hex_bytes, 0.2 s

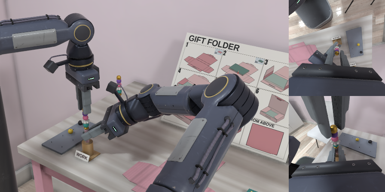R -170 647 1065, -84 53 9, 10 -1 99, 9. L -171 560 1064, 0 100 0, -55 0 84, 21. Base. Camera 717, -1 44 90, 100 1 0

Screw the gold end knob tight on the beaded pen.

800800800800800800FFF8067FF8008078002E2CFF800800800
